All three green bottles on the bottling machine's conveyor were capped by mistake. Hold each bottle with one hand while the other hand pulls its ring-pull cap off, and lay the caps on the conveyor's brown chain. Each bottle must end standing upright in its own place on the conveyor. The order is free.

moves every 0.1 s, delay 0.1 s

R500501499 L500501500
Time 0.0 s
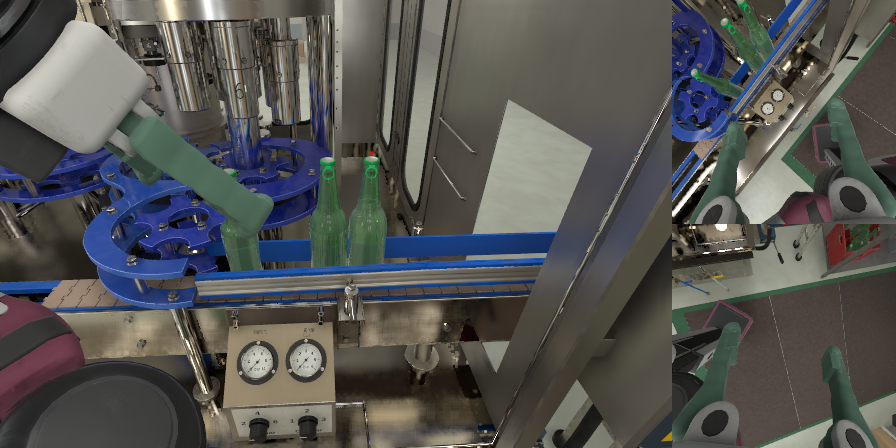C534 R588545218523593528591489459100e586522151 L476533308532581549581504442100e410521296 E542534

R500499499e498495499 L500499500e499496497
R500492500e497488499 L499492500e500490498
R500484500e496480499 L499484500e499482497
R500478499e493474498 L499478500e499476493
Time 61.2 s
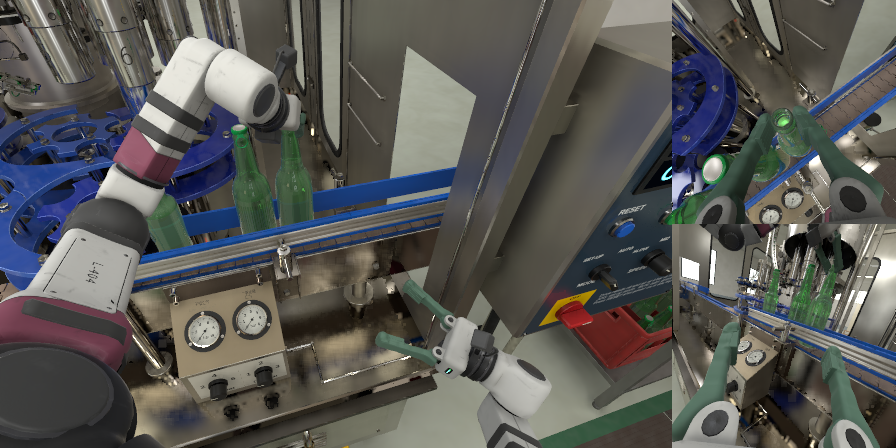C543 R523626333415480549549500587100e556611255 L479579398512564576599499485024e432576325 E529543

R506512499496503495500 L501498499
R509519499494505493500 L500492496
R511524499493507491500 L499483492
R513527497492508489500 L498473488
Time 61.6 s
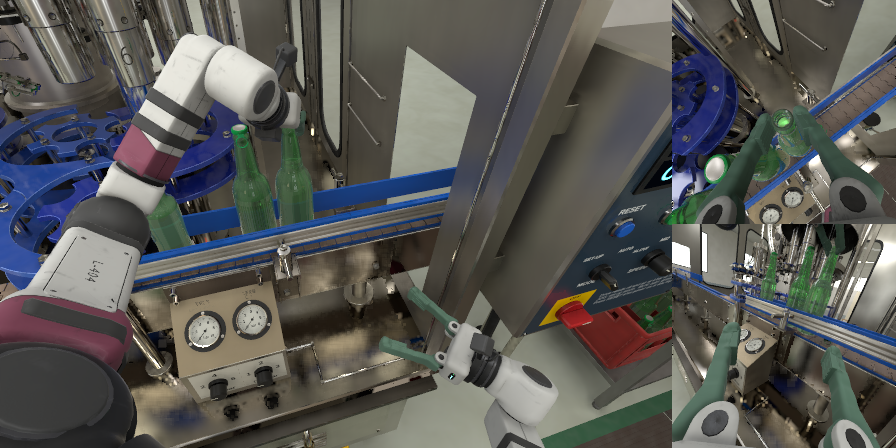C543 R526632333416491554554502584100e557613251 L479577398512564576599499485026e432575325 E529543

R513528497491508489500 L497472487
R513528498491509489500 L494479489500499500500
R513527498491509489500 L490488493500498500500
R513526498492509489500 L482495495500496500500
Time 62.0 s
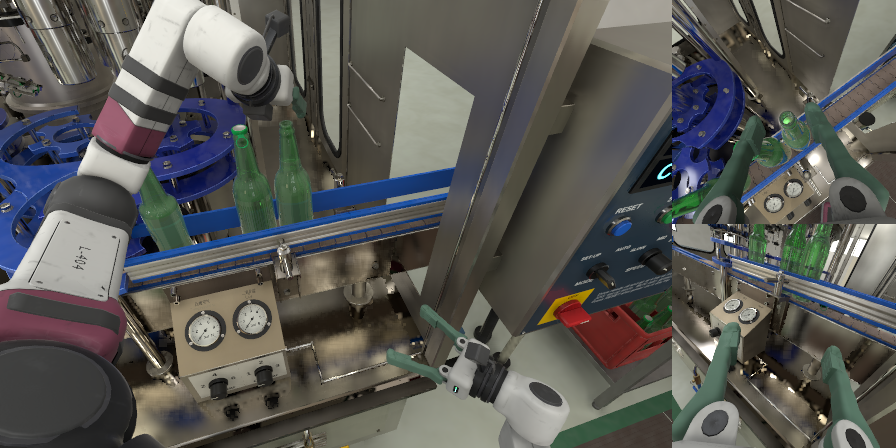C543 R531644333424512564565503576100e556618245 L477566394511564576599499486052e430568327 E529543

R511522498493509490500 L474498493500494500500
R508516497495506493500 L467500490500492500500
R505511498497504495500 L466501489500491500500
R503506499 L473502491500493500500
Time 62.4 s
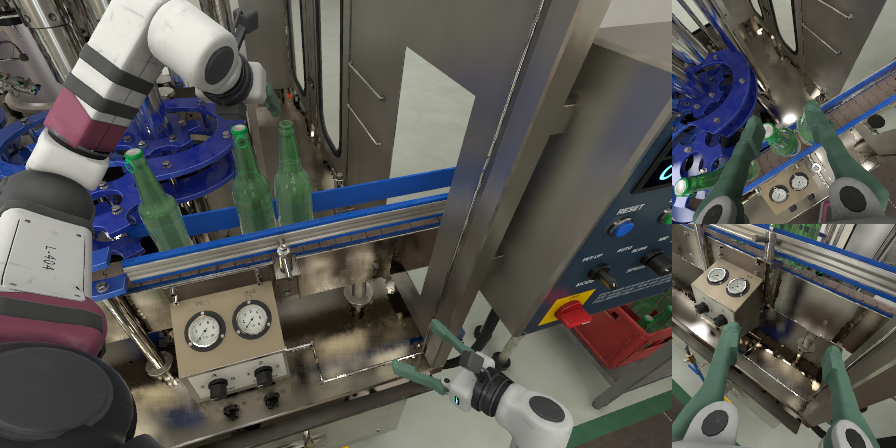C543 R536652331434527570573500568100e555621238 L465565390504564577600499496052e421564323 E529543

L482503495499495501500
L491503498499497501500
hold
hold
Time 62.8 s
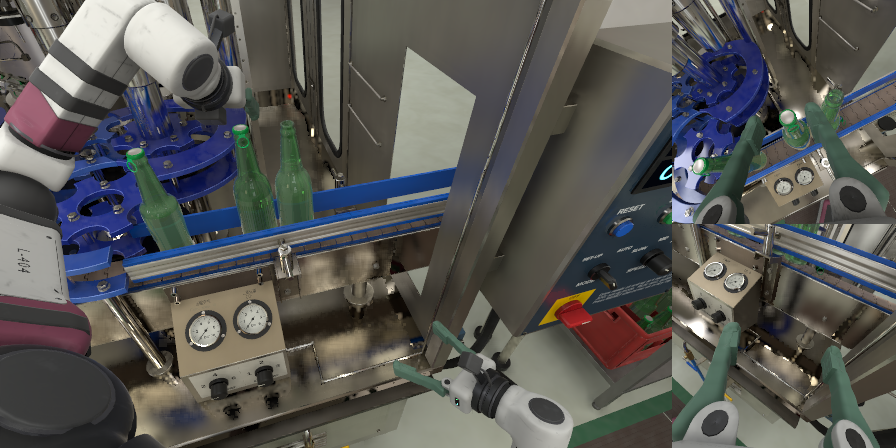C543 R537652331436529571574500567100e555621237 L458566388499564577600500502052e415560319 E529543

hold
hold
hold
R499502501 L500502500
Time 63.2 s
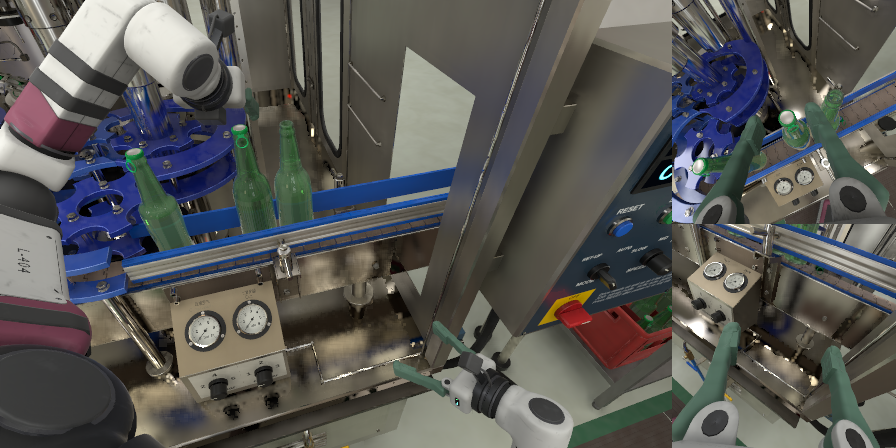C543 R537652331436529571574500567100e555621237 L458566388498564577600500502052e415560319 E529543

R499502502 L499503502
hold
hold
hold
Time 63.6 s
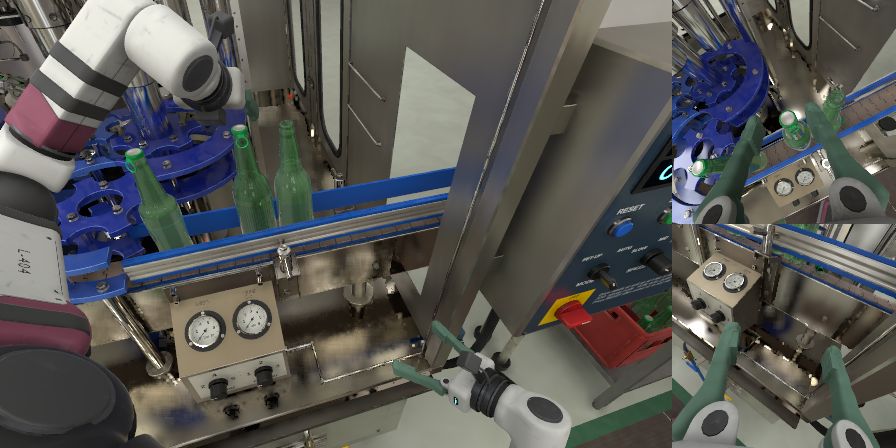C543 R536653331436529571574500567100e555621238 L458566388498564577600500502052e414561319 E529543

hold
L501508503
R500502500 L501515507
L500520510
L500521510
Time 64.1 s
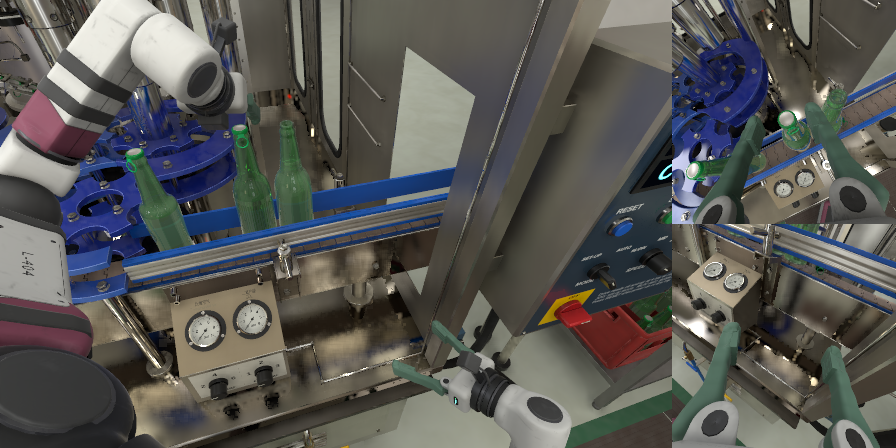C543 R536653331436529571574500567100e555621238 L458569390498564577600500502052e415563319 E529543

L501519508
L500515506
L500508503
hold
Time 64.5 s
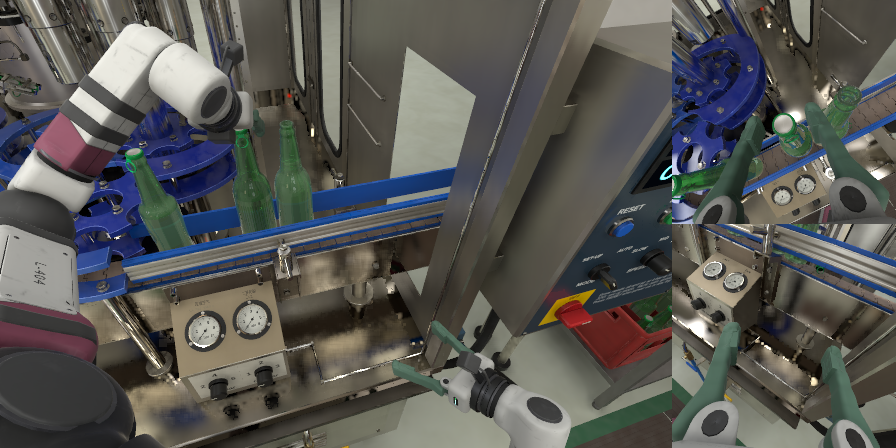C543 R536653331436529571574500567100e555621237 L459576393498564577600500502052e416568319 E529543

R500501500
L500501500500500500460
L500501500500500500460
L500501500500500500460
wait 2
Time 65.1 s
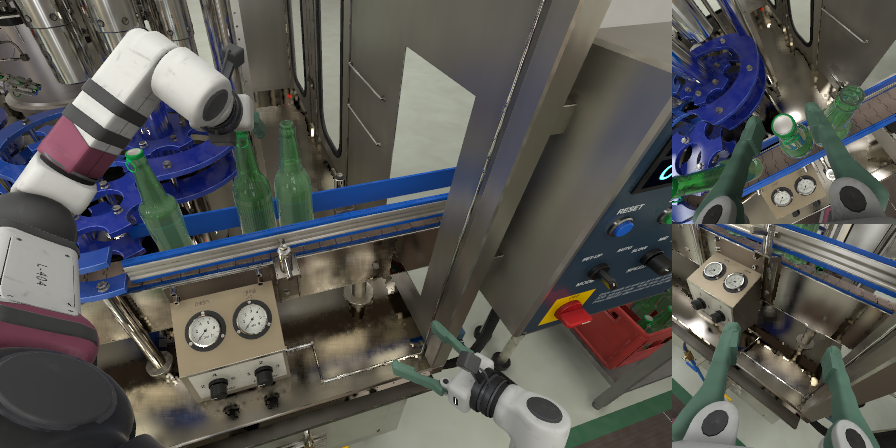C543 R536653331436529571574500567100e555621238 L458577394498564577600500502052e416568319 E529543

L500500499500500500460
L500500499500500500460
L500501500
hold
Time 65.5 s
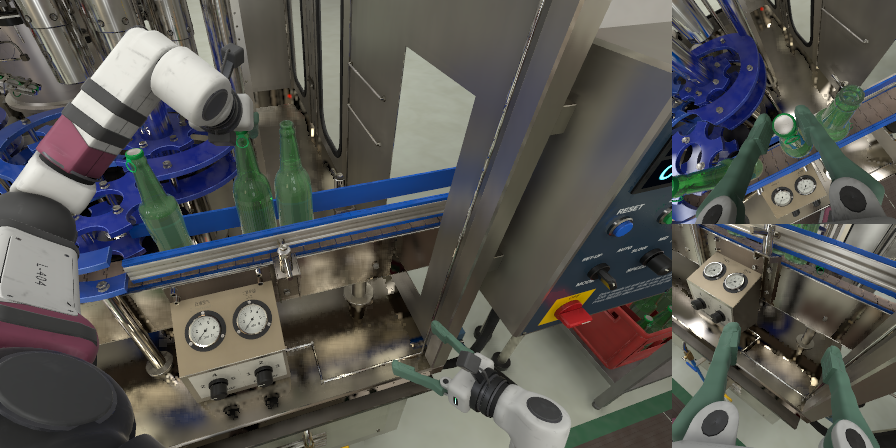C543 R536653331436529571574500567100e555621238 L458577394498564577600500502028e416568319 E529543

hold
L501501500
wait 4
L502501500
hold
